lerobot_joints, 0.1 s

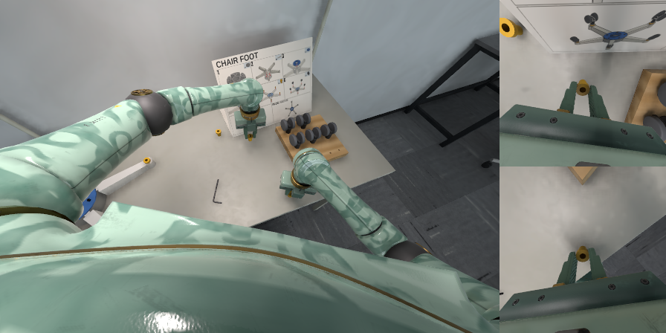R joints 23 20 -50 109 75 -131 103, 336 -101 34, 0 0 -100, -1 -100 0, 23. L joints 70 12 -87 56 97 -89 -89, 546 94 58, 0 -1 -100, 33 -94 1, 23. Torso joints 380. Base. Camera 114 12 617, 45 9 -89, 19 -98 0
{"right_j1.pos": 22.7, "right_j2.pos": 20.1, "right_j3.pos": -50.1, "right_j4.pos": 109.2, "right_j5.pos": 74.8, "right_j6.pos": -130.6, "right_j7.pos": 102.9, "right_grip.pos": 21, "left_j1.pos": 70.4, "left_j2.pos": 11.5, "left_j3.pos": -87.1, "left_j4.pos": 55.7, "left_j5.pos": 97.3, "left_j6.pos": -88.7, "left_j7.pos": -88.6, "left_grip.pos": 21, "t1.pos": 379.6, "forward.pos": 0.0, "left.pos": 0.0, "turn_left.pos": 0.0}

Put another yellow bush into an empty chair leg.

{"right_j1.pos": 24.2, "right_j2.pos": 20.4, "right_j3.pos": -50.0, "right_j4.pos": 112.0, "right_j5.pos": 80.3, "right_j6.pos": -136.2, "right_j7.pos": 108.2, "right_grip.pos": 0, "left_j1.pos": 71.6, "left_j2.pos": 12.6, "left_j3.pos": -86.8, "left_j4.pos": 58.3, "left_j5.pos": 98.6, "left_j6.pos": -90.7, "left_j7.pos": -86.6, "left_grip.pos": 0, "t1.pos": 379.6, "forward.pos": 0.1, "left.pos": -0.1, "turn_left.pos": 0.0}
